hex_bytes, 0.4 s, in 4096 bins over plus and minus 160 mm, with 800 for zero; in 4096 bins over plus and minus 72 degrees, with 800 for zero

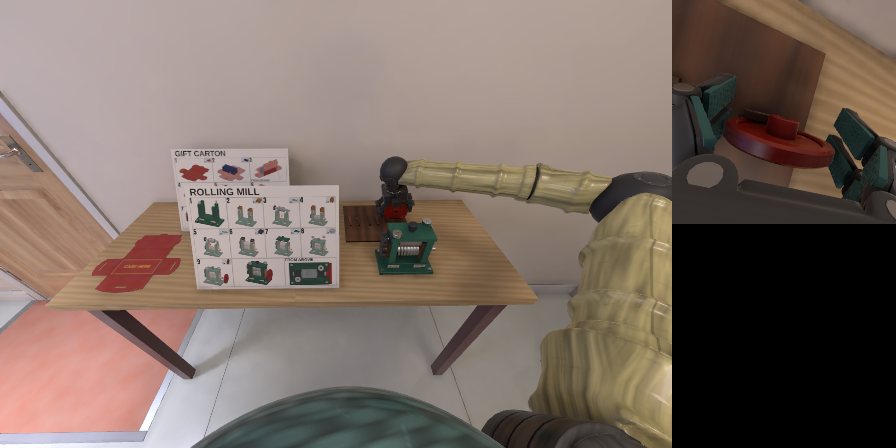R 229 524 709, 23 90 38, 97 -25 2, 95. Camera 1361, 0 65 76, 100 0 0

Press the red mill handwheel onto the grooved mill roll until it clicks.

8178157C18008008003E3
